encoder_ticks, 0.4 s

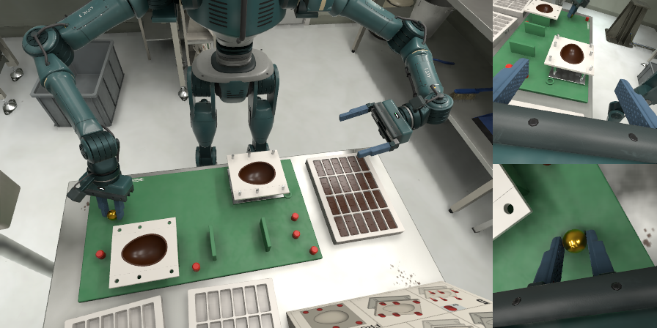R joints 62 59 -78 90 -121 65 53, 537 -377 34, 33 -11 -94, -29 -96 1, 30. L joints 39 66 -41 89 -38 73 -83, 461 253 210, 7 -95 -31, -100 -8 1, 110. Torso joints 500. Base. Camera 887 -112 759, -54 12 -83, 13 99 6
2758,2722,1158,3068,674,2791,2648,30,2495,2794,1586,3057,1617,2873,1108,110,500,0,0,2048

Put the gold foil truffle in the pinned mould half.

2763,2723,1161,3074,677,2799,2649,24,2495,2794,1586,3057,1618,2873,1108,110,500,0,0,2048
